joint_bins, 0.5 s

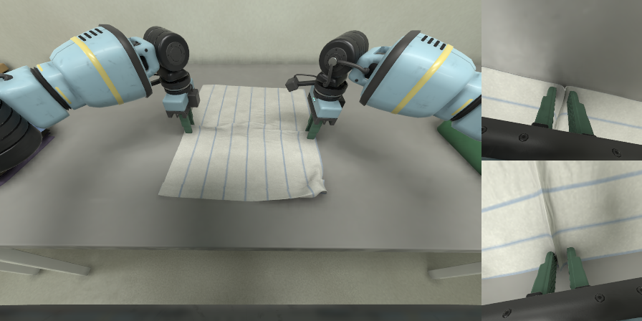R joints 124 32 -86 78 -92 92 -40, 618 -204 14, 1 0 -100, 100 -7 1, 17. L joints 125 22 -88 67 89 -91 -49, 643 154 14, 0 0 -100, 100 -6 0, 18. Torso joints 278. Base. Head 0 52. Camera 227 0 372, 62 0 -78, 0 -100 0

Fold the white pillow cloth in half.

128 128 128 128 128 128 128 6 128 127 128 126 129 127 127 9 128 128 128 128 128 128
